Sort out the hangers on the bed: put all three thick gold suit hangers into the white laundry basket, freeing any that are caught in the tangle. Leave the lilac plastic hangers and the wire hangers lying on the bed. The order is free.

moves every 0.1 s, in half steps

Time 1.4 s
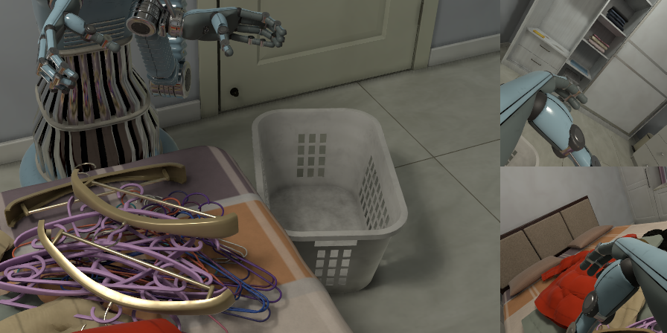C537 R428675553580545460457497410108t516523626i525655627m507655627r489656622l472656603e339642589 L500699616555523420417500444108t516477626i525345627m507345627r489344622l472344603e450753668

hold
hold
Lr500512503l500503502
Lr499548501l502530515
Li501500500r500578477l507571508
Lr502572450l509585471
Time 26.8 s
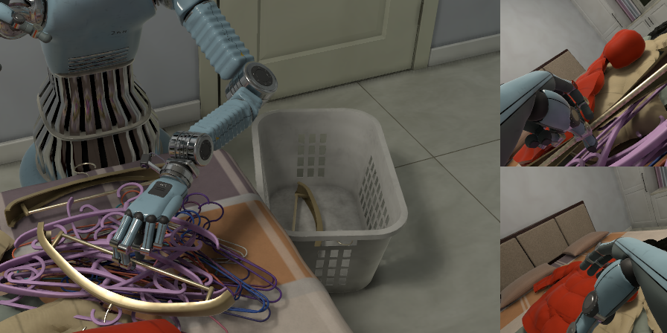C537 R400664541580545460457497410108t516523626i525655627m507655627r489656622l472656603e309666601 L445757514487592464537538585030t516434627i525388627m507388627r491437571l479439563e499735628

Lt500496502
Lt500493499i500505500m500505500
Lt500495499i500505500m500505500
Lt500496498i500505500m500505500
Lt500498499i500505500m500505500
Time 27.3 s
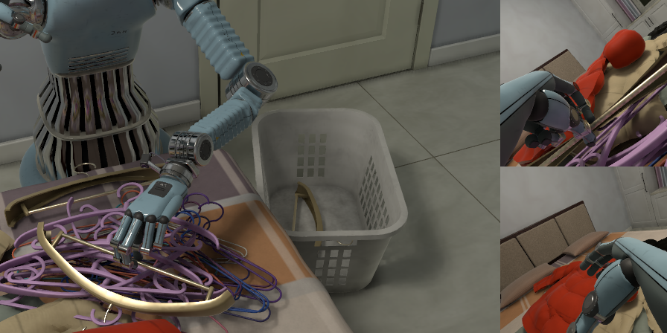C537 R400664541580545460457497410108t516523626i525655627m507655627r489656622l472656603e309666601 L445757514487592464537538585014t516427627i525396627m507396627r491437571l479439563e499735628

Li500505500m500505500
Li500505500m500505500
Lt500496500i500505500m500505500
Li500499500m500499500
Lm500499500
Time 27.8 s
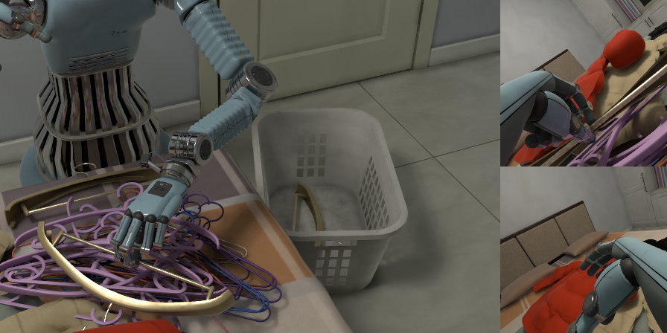C537 R400664541580545460457497410108t516523626i525655627m507655627r489656622l472656603e309666601 L445757514487592464537538585005t516423627i526401628m507402627r491437571l479439563e499735628

Lt500501500i499504499m500504499r500500499l501500499
Lt500497498i498509498m499509497r500500496l501500496
Lt501492496i498511497m499511496
L500500500502500499500t501490495m499508497r500500496l501500496
L498494499506500498500t502488493i499510497m499510497r500500496l501500497
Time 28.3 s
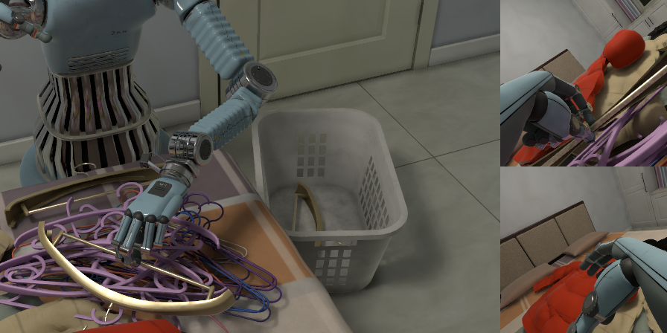C537 R400664541580545460457497410108t516523626i525655627m507655627r489656622l472656603e309666601 L445757514487593465537538585002t516423626i525404627m506405626r491438567l480439559e499735628

L497488497509500495500l501500497
L497484497511500495500i498509498m500509498r499500496l500500497
L495480497511500495500m500507498r499500496l500500497
L494482500511500495500
L490482507511500495500t501487495r500499497l500500497
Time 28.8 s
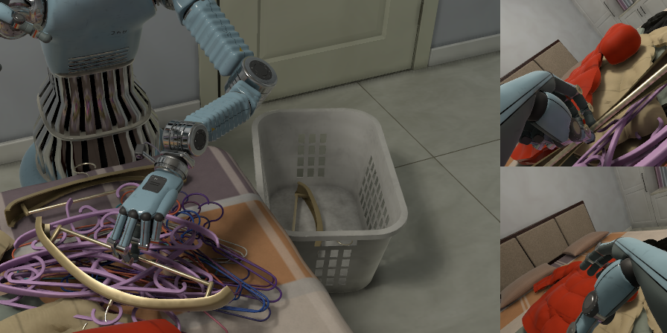C537 R400664541580545460457497410108t516523626i525655627m507655627r489656622l472656603e309666601 L444753514491596474538527588002t516424625i525406627m506406627r491438562l479438554e499729624

L487484521511500495500
L486486529510500497500
L482488531506500498500r499498498l500499498
L475492528
L470494524502500499500
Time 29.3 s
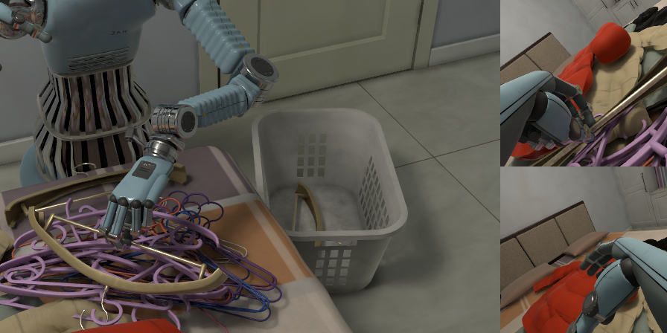C537 R400664541580545460457497410108t516523626i525655627m507655627r489656622l472656603e309666601 L439750521494598480539520590002t516424626i525406627m506406627r490436558l478437551e500727624

L463494517
L459492504
L456484494
L467460493e484476474
L478432496e494460475
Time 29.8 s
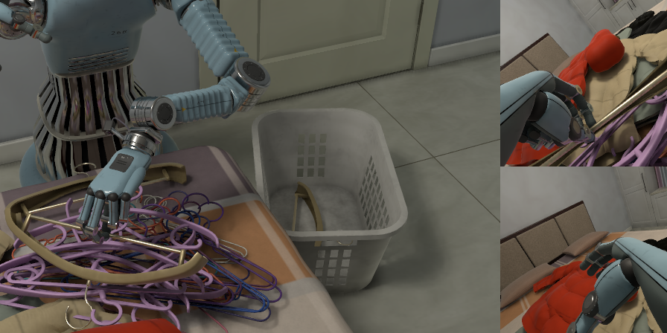C537 R400664541580545460457497410108t516523626i525655627m507655627r489656622l472656603e309666601 L429746521494598481539520590001t516424625i525406627m506407627r490436558l478437551e495726619

L487412498
L489402499
L491400499
L493406498
L494426500
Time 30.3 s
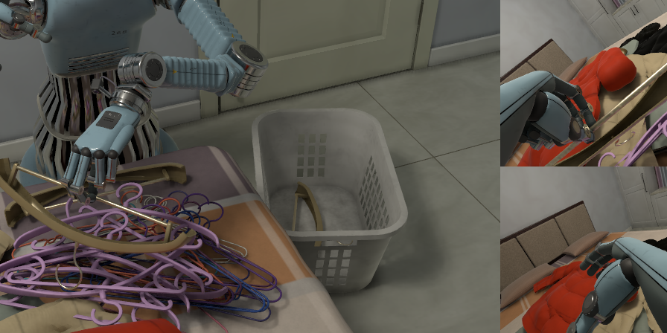C537 R400664541580545460457497410108t516523626i525655627m507655627r489656622l472656603e309666601 L426721521494598481539519590001t515423625i525406628m506406628r490436558l478437551e493712613

L496448501
L498474501
hold
hold
hold
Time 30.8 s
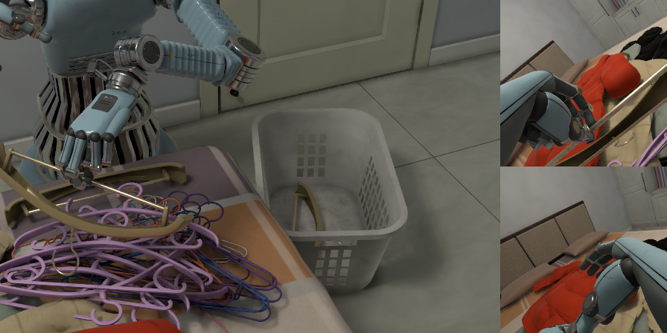C537 R400664541580545460457497410108t516523626i525655627m507655627r489656622l472656603e309666601 L425714521494598481539519590001t515423625i525406628m506406628r490436558l478437551e492708611

L519496509498496501500
L541496519498490501500
L568496530498484501500e548502534
L585494539498480501500
L595494544499476502500t502489495i498509496m500509496
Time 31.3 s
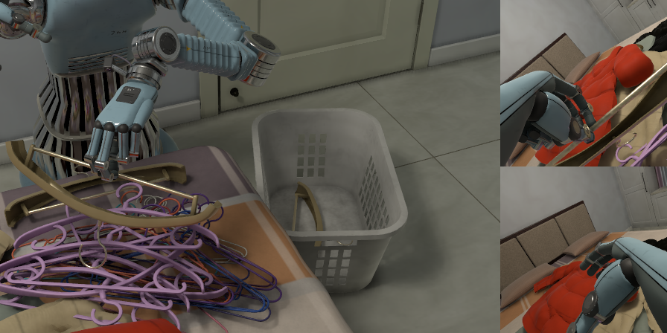C537 R400664541580545460457497410108t516523626i525655627m507655627r489656622l472656603e309666601 L439713527496598479528521593001t515423625i525406628m506406628r490436558l478437551e502710618

L599496545499474502500
L601496544500474500500
L599494545501476502500
L599494545499476502500e550494562
L601494544498474501500e549490565
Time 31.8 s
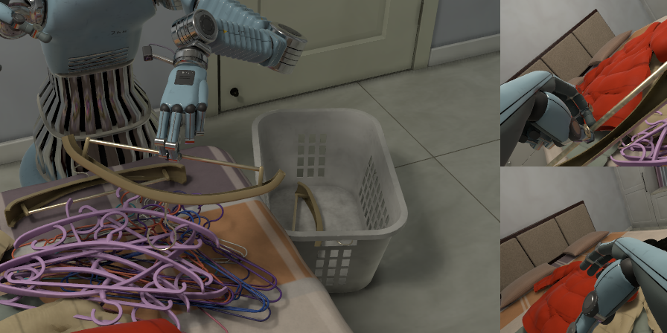C537 R400664541580545460457497410108t516523626i525655627m507655627r489656622l472656603e309666601 L466712539498597477505523597001t516423625i525406627m507406627r490436558l478437551e517711635

L601494544498474501500
L599494545501474502500
L598498547501474502500
L599502551499474502500
L596508554497474503500
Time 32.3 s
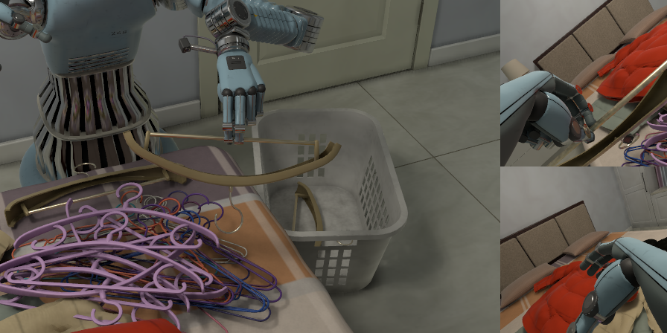C537 R400664541580545460457497410108t516523626i525655627m507655627r489656622l472656603e309666601 L494712551502597475481525595001t516423625i525406627m507406627r490436558l478437551e527709654

L593512557497472503500e524484587
L590518562497470503500
L585522566497470505500
L581530567497470505500
L578534570495470506500
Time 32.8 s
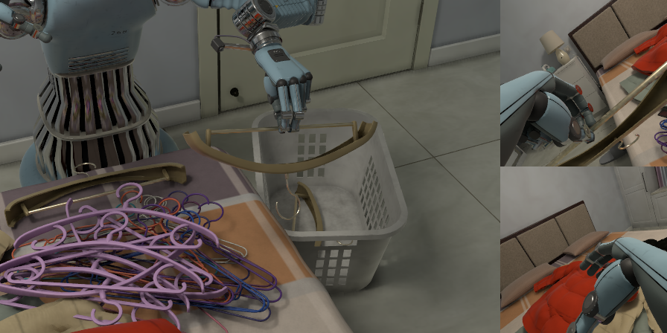C537 R400664541580545460457497410108t516523626i525655627m507655627r489656622l472656603e309666601 L518718568505596473455527585001t516423625i525406627m507406627r490436558l478437551e532705679

L573538574495470506500
L567542576495470506500
L561548578496470507500
L557552579496470507500
L556556581494472508500
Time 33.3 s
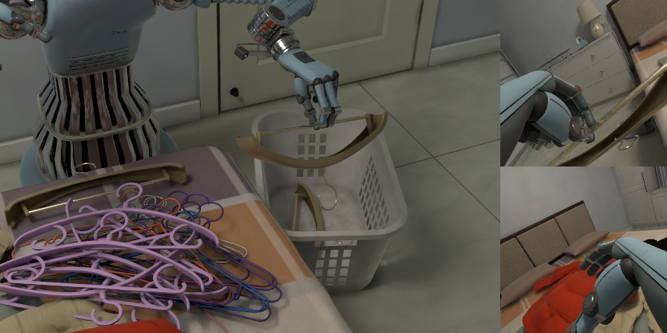C537 R400664541580545460457497410108t516523626i525655627m507655627r489656622l472656603e309666601 L535730589507595469433527569001t516423625i525406627m507406627r490436558l478437551e529709701

L553558584494472508500
L549558585494474508500
L547560584494474506500
L543562585494476506500t502490496m498509495e444548571
L536564585494478508500
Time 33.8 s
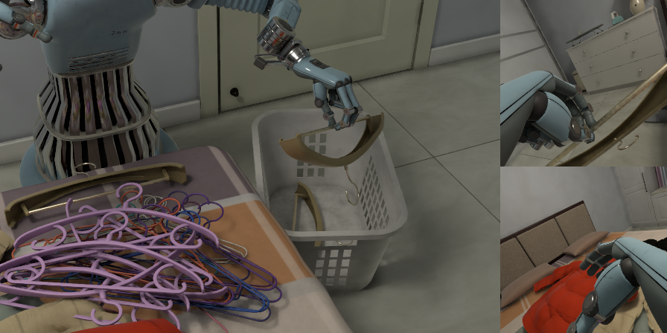C537 R400664541580545460457497410108t516523626i525655627m507655627r489656622l472656603e309666601 L548746611507593464417525549001t516423625i525406627m507406627r490436558l478437551e516726722

L533564586494480508500
L530566585494482508500
L526566586494484508500
L522566587492484507500e425520556
L518568587492486507500e425516550
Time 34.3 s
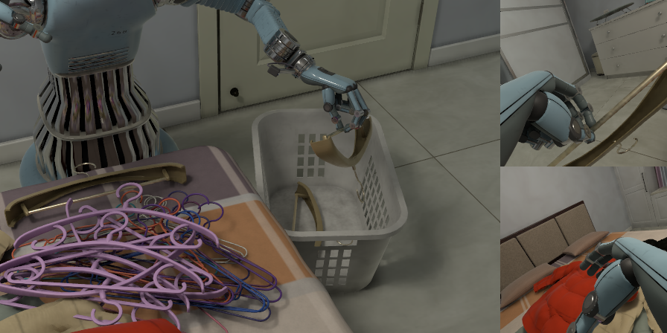C537 R400664541580545460457497410108t516523626i525655627m507655627r489656622l472656603e309666601 L556764634506591459408521533001t516424625i525406627m506407626r490436558l478437551e496734739

L514568586494488506500
L514568586494490506500
L514568586492490507500
L512572582492490507500
L511576578494490506500
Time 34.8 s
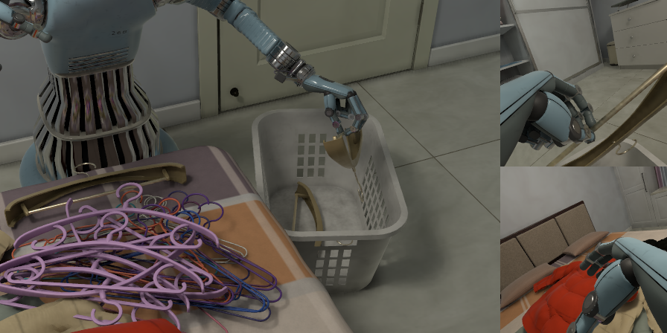C537 R400664541580545460457497410108t516523626i525655627m507655627r489656622l472656603e309666601 L560783657505588453404517523001t516424625i525406627m506407626r490436558l478437551e477738748

L510584566495490506500
L507592552495492506500
L505600532
L503604518498498501500
L500606508
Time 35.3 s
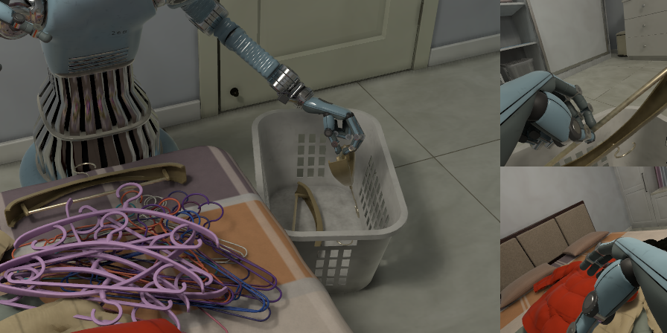C537 R400664541580545460457497410108t516523626i525655627m507655627r489656622l472656603e309666601 L562810669504586450403515517001t516424625i525406627m506407626r490436558l478437551e468749742

L499608502
L500608500
L500608500
L501606502
L501604502502498501500
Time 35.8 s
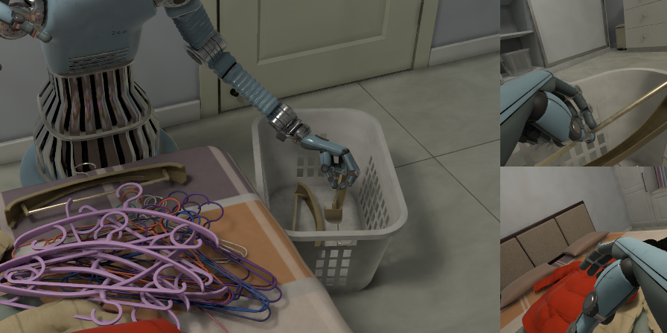C537 R400664541580545460457497410108t516523626i525655627m507655627r489656622l472656603e309666601 L562840669504586449403515517000t516423625i524407627m506407626r490436558l478437551e469763724

L500592500
L500576500
L499558502t500490496m500507497
L499542504
L499524504
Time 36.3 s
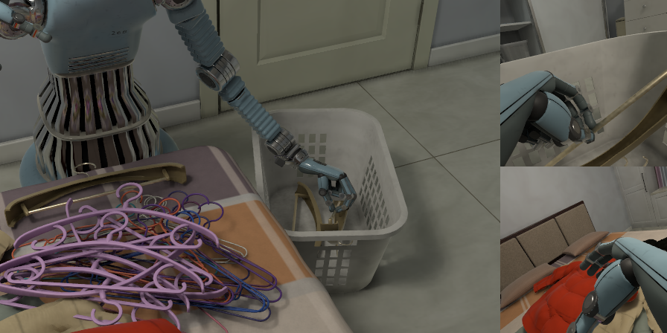C537 R400664541580545460457497410108t516523626i525655627m507655627r489656622l472656603e309666601 L561859669504586450403515517000t515423625i524408626m506407627r490436558l478437551e478769705

hold
Lt502490496
Lt502493497i500503499m500503499l501500500
L500500500t501504503i502496502m501496502r500501514l502502512
Lt501503503
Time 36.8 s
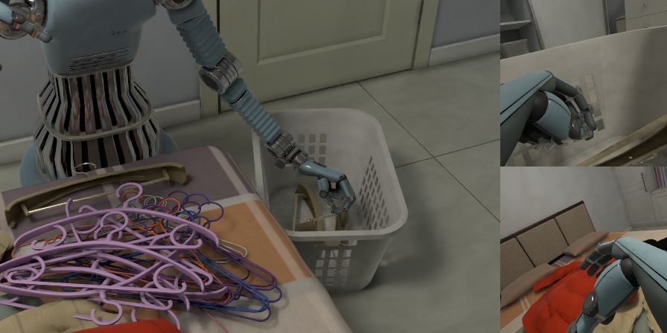C537 R400664541580545460457497410108t516523626i525655627m507655627r489656622l472656603e309666601 L562860669504587450402514517000t516420624i525409626m506410626r490437562l479439554e479769704

Lr500500510
Lt500503501m500499501
hold
Lt500496499
L500492500500502500500t500495499
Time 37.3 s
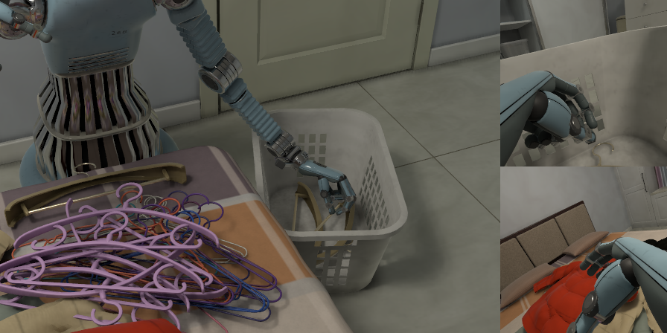C537 R400664541580545460457497410108t516523626i525655627m507655627r489656622l472656603e309666601 L562860669504587450402514517000t516423627i526407627m507407627r490437571l479439563e479769704

L502472501499508498500t500501500i500492500m500492500
L502446501501512496500t500512502i501482501m500483501
L502418499503518495500t500514501i501482501m500480500e472472586
L500400500504524493500t500511500i499486500m500485499
L500390500504526493500t500507499i499493499
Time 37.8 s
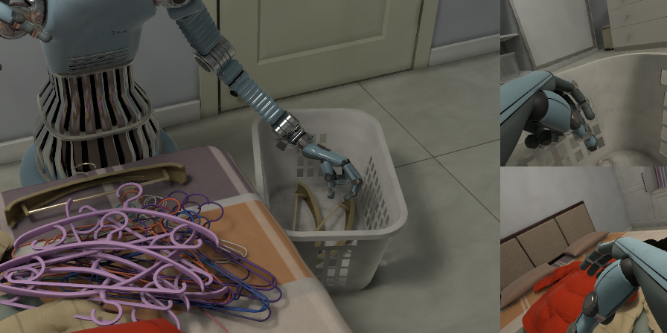C537 R400664541580545460457497410108t516523626i525655627m507655627r489656622l472656603e309666601 L562843670501588452406517530030t516433628i526387628m507386628r490437571l479439563e474763722

L499388498502526493500t500503499
L499388498502528493500
L497390497501530491500t500500499
L488394493501532491500
L478404490503534489500
